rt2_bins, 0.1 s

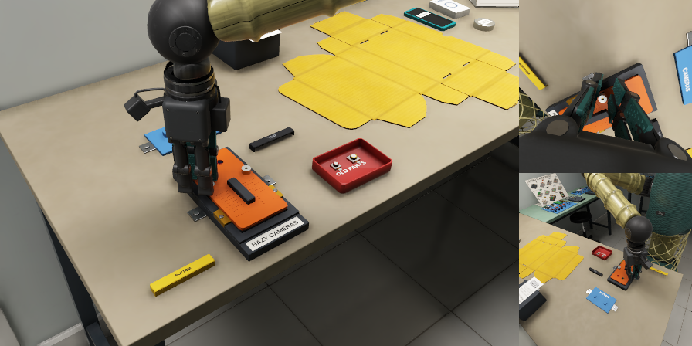R 749 128 50, 0 0 -100, 80 -60 0, 21. Base. Camera 205 328 536, 67 -37 -64, -48 -88 1

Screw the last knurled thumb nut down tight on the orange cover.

0 126 129 128 128 128 167 208 128 128 128
